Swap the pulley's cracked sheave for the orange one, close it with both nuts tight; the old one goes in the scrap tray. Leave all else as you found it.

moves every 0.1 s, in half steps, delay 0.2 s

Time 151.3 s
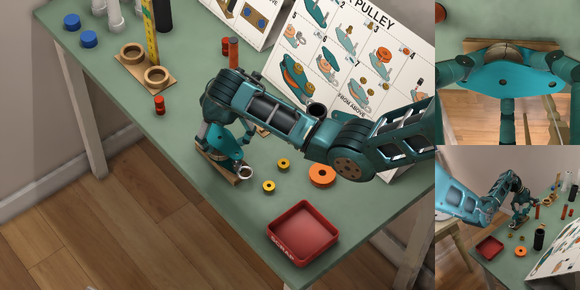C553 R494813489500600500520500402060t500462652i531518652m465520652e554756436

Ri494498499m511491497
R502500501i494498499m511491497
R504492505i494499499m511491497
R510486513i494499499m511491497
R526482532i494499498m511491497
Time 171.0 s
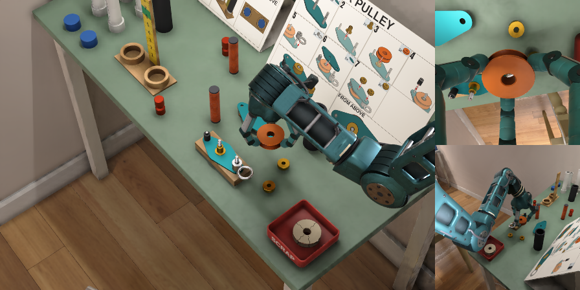C553 R516803483501600500495500400049t500468652i529517652m472516652e569766429

R409514523502476501500
R430528519500482503500
R457536513500490503500
R481532505500496503500
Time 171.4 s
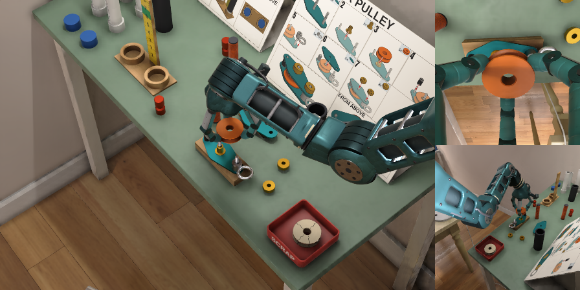C553 R496805488501600500513500401049t500468652i529517652m472516652e554757436

R497520500
hold
hold
hold
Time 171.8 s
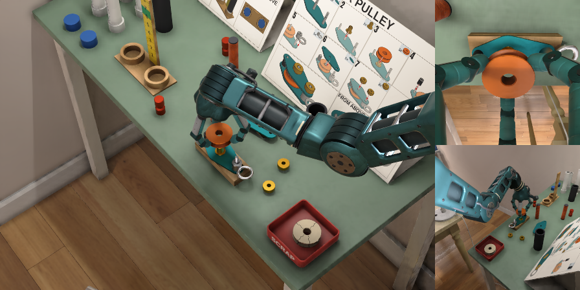C553 R492810489500600500516500401049t500468652i529517652m472516652e551753438

R500502500
R500504500
R500508500500498500500
R499510502
R497512500
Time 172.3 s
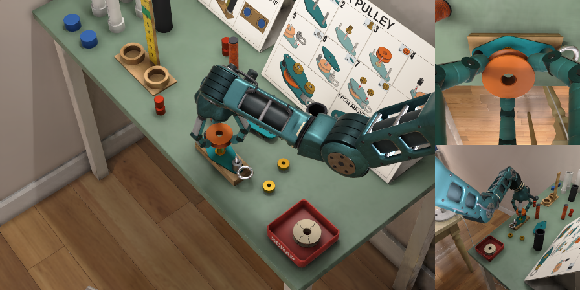C553 R492811489500600500516500401049t500468652i529517652m472516652e551754437

R498512499
R500512500
R500510500
R500510500
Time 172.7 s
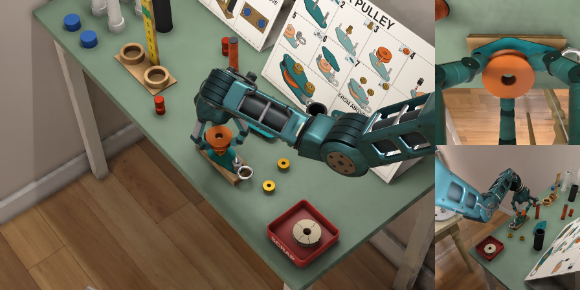C553 R492813489500600500517500401049t500468652i529517652m472516652e551754438

R500512500
R500512500
R500510500
R500510500
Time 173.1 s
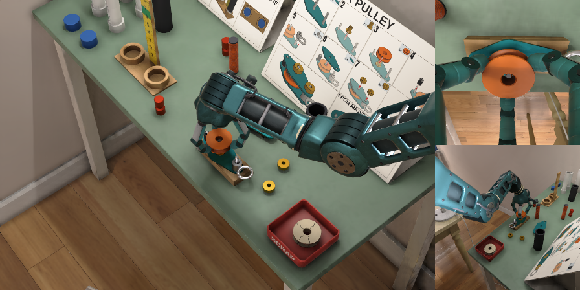C553 R492816489500600500517500401049t500468652i529517652m472516652e551754438

R500512500
R500512500
R500512500
R500510500
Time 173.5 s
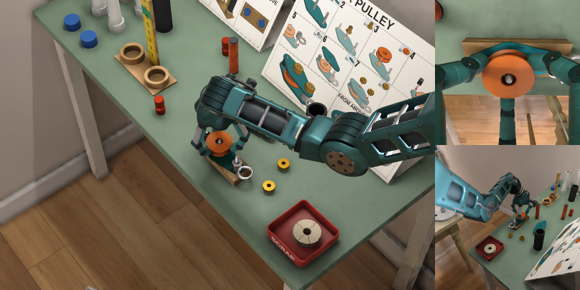C553 R492818489500600500517500401049t500468652i529517652m472516652e551753438

R500510500
R500510500
R500512500
R500512500
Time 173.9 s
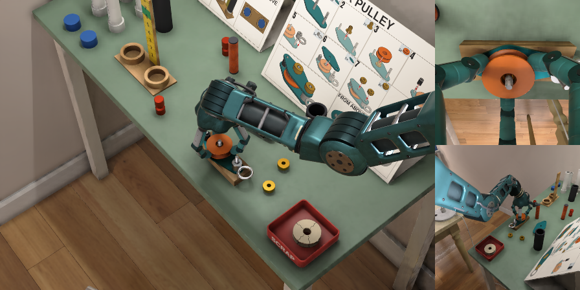C553 R492820489500600500517500401049t500468652i529517652m472516652e550753438

hold
hold
Rt500505499i493496498m507496498
Rt500502499i497499499m503499499
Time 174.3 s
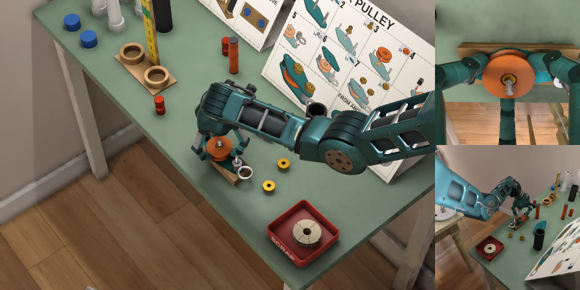C553 R492822489500600500517500401049t500468652i529517652m472516652e550753438

Rt500499500i501500500m499500500
Rt500499500i501501500m499501500
Rt500498500i502501500m498501500
Rt500498500i502501500m498501500
Rt500493500i505503500m495503500
Rt500493500i506504500m494504500
Ri507504501
Rt500497500i506503501
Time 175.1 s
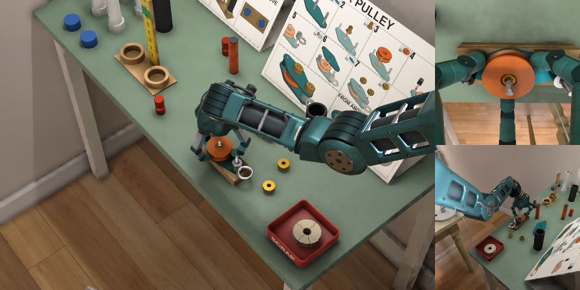C553 R492822489500600500517500401059t500462652i533519652m468519652e550753438

Ri505503501m499501501
R501496498
R501488498
R500474500i499499500
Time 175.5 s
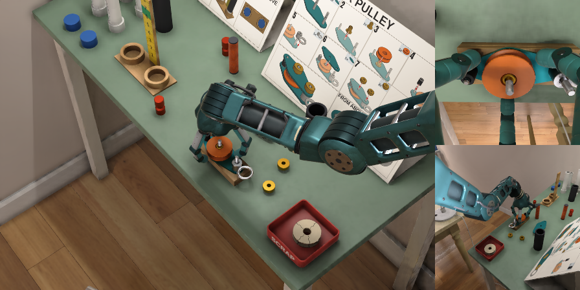C553 R492822489500600500517500401069t500458652i538522652m464521652e550753438

R499460502i497498500
R499452502
R503452502t500496501i501500500m497502500
R511460511t500494501i503502500m495503500
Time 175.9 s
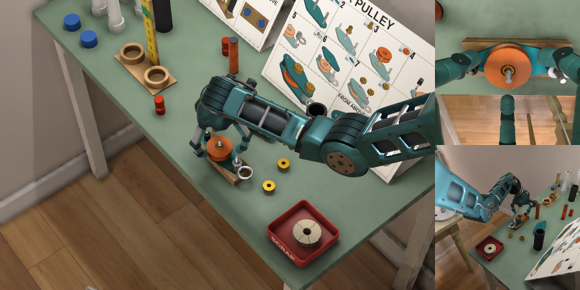C553 R492816489500600500517500401069t500458652i538522653m464521653e551754438

R523472526t500495500
R540490546
R556504561
R566514571
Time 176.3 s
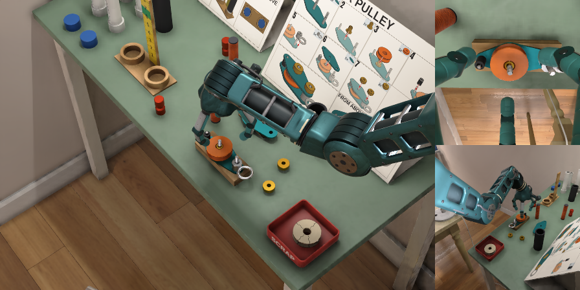C553 R495809493500600500517500401078t500453653i540523653m459523653e552754438

R567516574
R562520568
R552522557503498500500
R535520540
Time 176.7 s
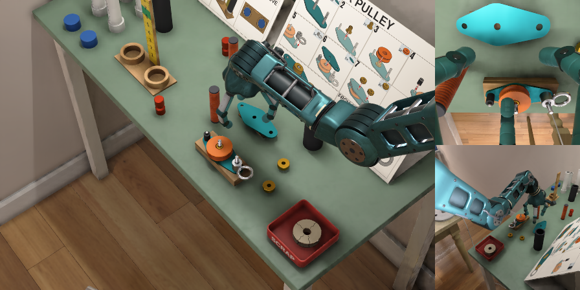C553 R508812507500600500517500401079t500452652i541524653m459524653e558755444

R519516522
R508508509500500500500
hold
R500500500
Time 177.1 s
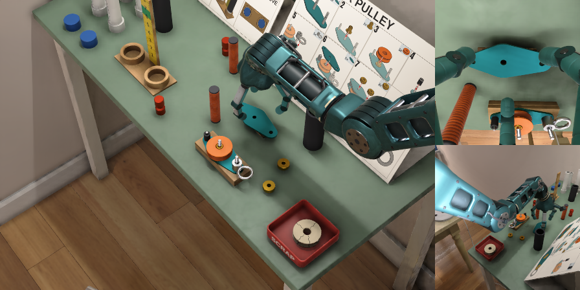C553 R514815514500600500518500402079t500452652i541524653m459524653e562755448

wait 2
R498508499
R497516500
R497526500
R498534499
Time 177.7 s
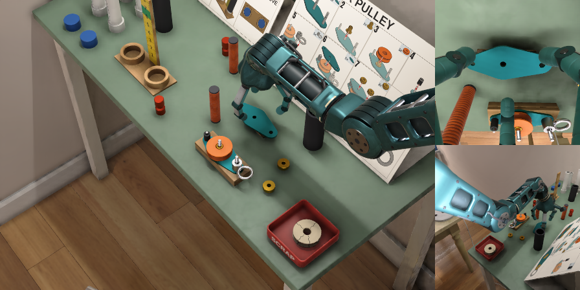C553 R514816514500600500517500402079t500452652i541524653m459524653e562755448

R500538500
R500536500
R500526500
R500516500
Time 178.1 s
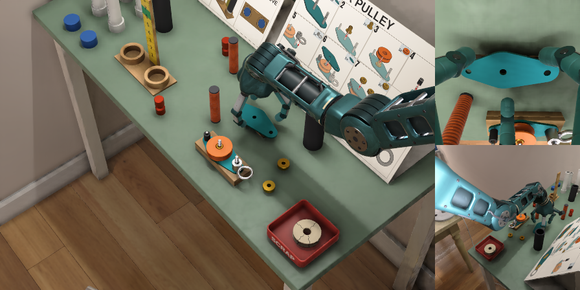C553 R514823514501600500518500402079t500452652i541524653m459524653e561754449

R500506500
hold
hold
R500500500t500503500i497499500m503499500
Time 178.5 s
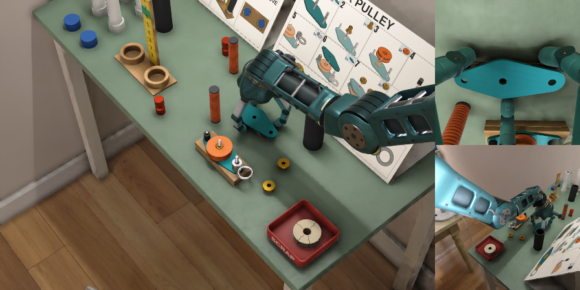C553 R514827514500600500518500402079t500452652i541524653m459524653e560753450

Rt500508500i493496500m507496500
Rt500512500i490494500m511494500
Rt500512500i489494500m511494500
Rt500501500i499499499m501499499
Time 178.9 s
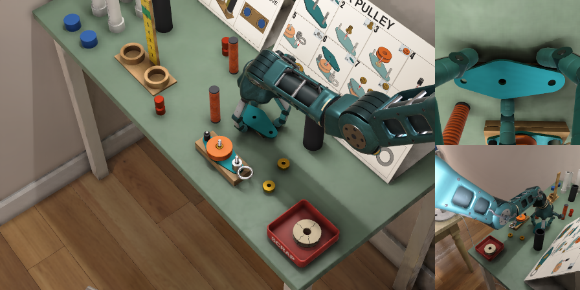C553 R514827514500600500517500402069t500457652i537521653m463522653e560753449

Rt500502499i497498499m506496498
Rt500505498i493496497m511493496
Rt500508498i491495497m513492496
hold
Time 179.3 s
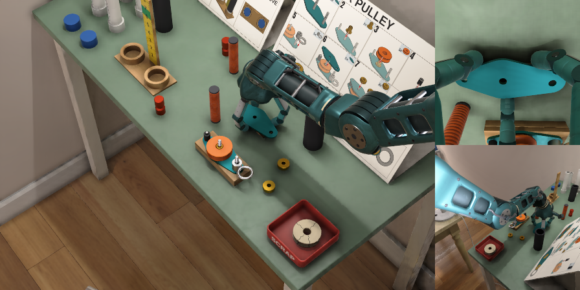C553 R514827514500600500517500402062t500461652i533519652m465520653e560753449

Ri493496498
Rm511493497
Rm511493497
hold
Ri493497499m512492497
R500494500
R500484500
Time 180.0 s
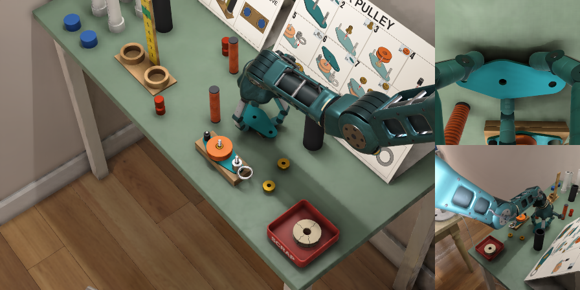C553 R514827514500600500517500402060t500462652i531518651m465520652e560753449

R500470500499500502500i493497498m511492497
R500458500i493497498m511492497
R496446495i493497498m511492497
R491440488i493498498m511492497
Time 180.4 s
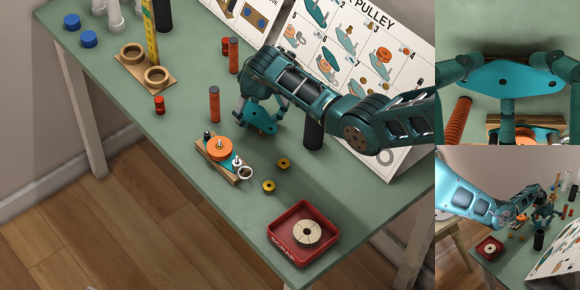C553 R514822514500600500517500402060t500462652i531518652m465520652e561754449

R476448469500498500500i493498498m511492497
R459464451i493498498m511491497
R446482433i493498498m511491497
R439494422498498499500i493498498m511491496
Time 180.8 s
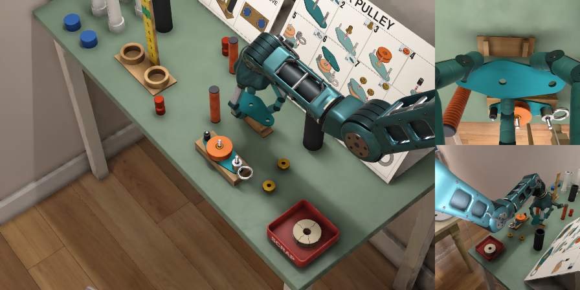C553 R511812510499600500518500402060t500462652i531518652m465520652e561756447

R440502424i493498499m511491497
R447504431500498500500i493498499m511491497
R459506451500498500500i493498499m511491497
R478506470i493498498m511491497
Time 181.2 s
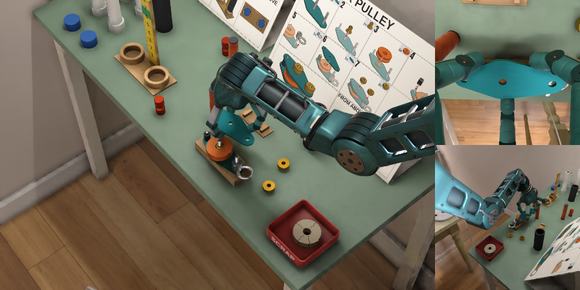C553 R499810495500600500519500402060t500462652i531518652m465520652e557756440

R490504487i493499498m511491497
Ri493499498m511491497
Ri493499499m511491497
Ri493499499m511491497
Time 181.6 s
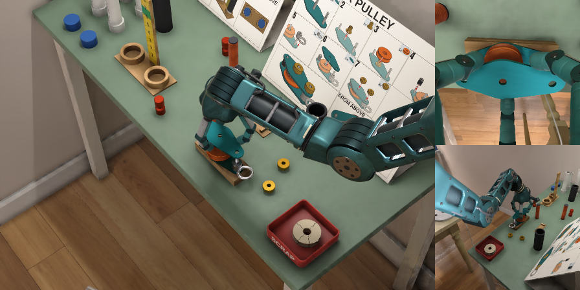C553 R494812489500600500520500402060t500462652i531518652m465520652e554756437

Ri494499499m511491497
R499502502500498500500i493499499m511491497
R499508502i493499499m511491497
R499510502i494499499m511491497
R500512500i493499498m511491497
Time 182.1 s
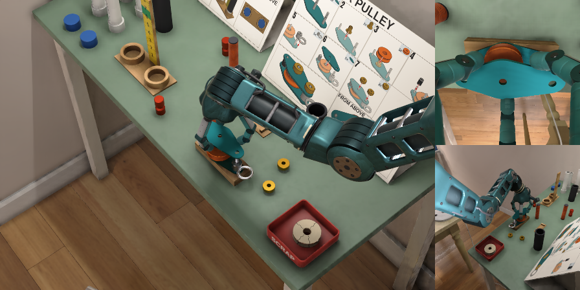C553 R494812489500600500520500402060t500462652i532518652m465520652e554756437

R500510500500498500500i493499498m511491497
R500510500i493500498m511490497
R500510500i494500499m511490497
R500512500i494500499m510491497
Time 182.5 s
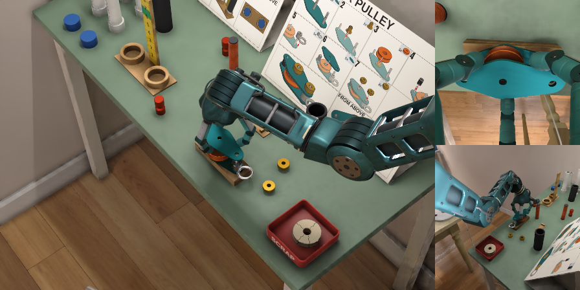C553 R494814490500600500521500402060t500462652i532518652m465520652e554756437

R500512500i494500499m510490497
R500512500i494501499m511490497
R500510500i497502500m512489496
R502512501i498503500m511489496
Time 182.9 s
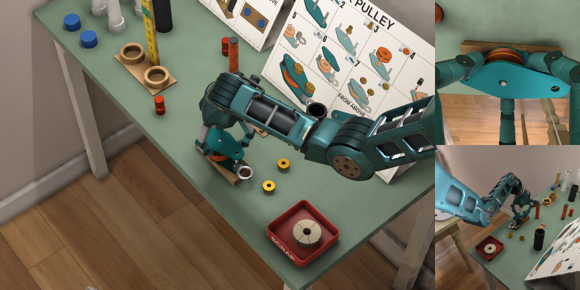C553 R494816490500600500522500402058t500462652i529517651m466520652e554756437

R502512501t500506498i495497498m511491496
R500510503t500509498i492495498m511491497
R502500501500500500500m510492498
Rt500507499i498499500m509491498
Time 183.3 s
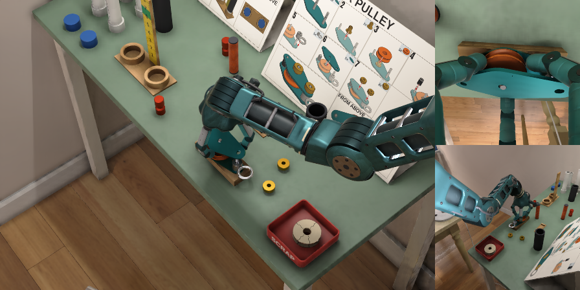C553 R494819489500600500522500402052t500466651i527516651m469518651e554756437

Rt499506499i498499500m511490497
R503502502i496498499
hold
hold
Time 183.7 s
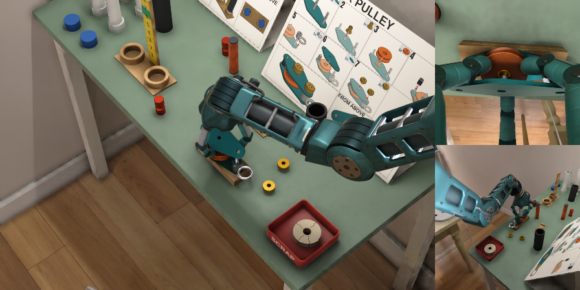C553 R494818489499600500522500402042t500471651i522513650m471517652e554756437

R505502504
Rt500502499i498499499m509495497
R505500504501502498500t500498501i503502501m504498499
Rt500494502i508504502m499500501
R505498504t500492502i510506502m497502501
R504498501
R503498500498502499500m498501500
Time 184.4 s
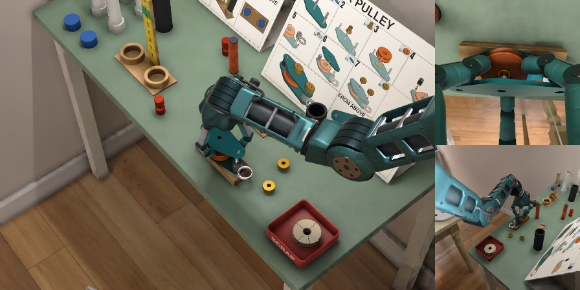C553 R494818489499600500521500402046t500469651i525514651m470517652e554756437

hold
hold
hold
R500498500m501500500
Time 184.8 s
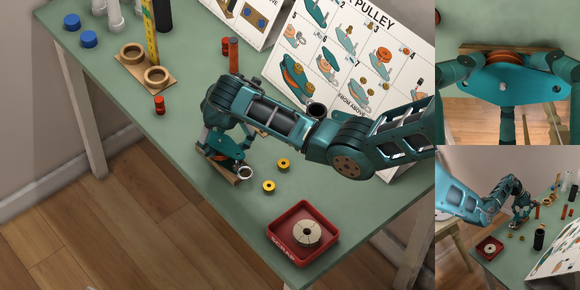C553 R495818490500600500520500402058t500463653i532518652m467519653e554756437

Rt500498500i501501500m499500500
hold
R498498499500502500500
R498498499500504500500
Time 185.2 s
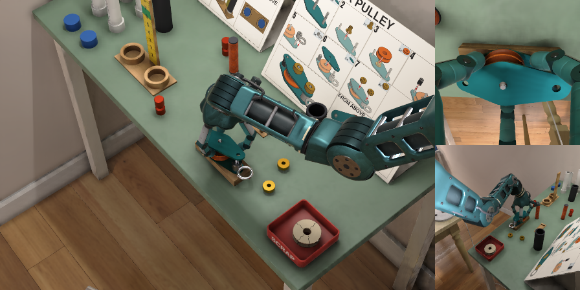C553 R495818490500600500520500402058t500463653i532519652m467519653e554756437

R498498499500506500500
hold
R500498500500504500500
R500498500500504500500
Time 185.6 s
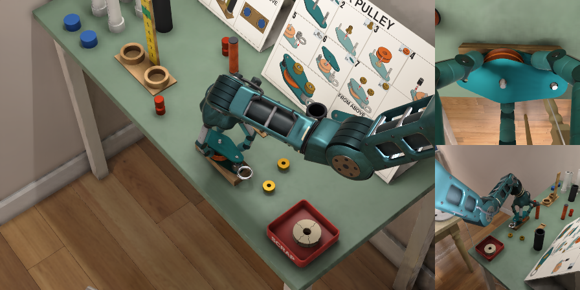C553 R494817489500600500518500402061t500461653i533519652m467519653e553755437

R498498499500504500500
R498498499500504500500
hold
R500500500500502500500
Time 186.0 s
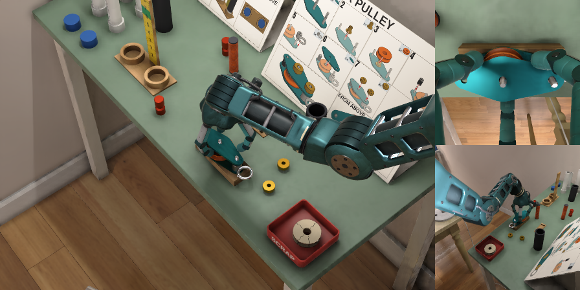C553 R494817489500600500515500401061t500461653i533519652m466519653e553755437

hold
hold
hold
Rt500499500i502501500m499501500
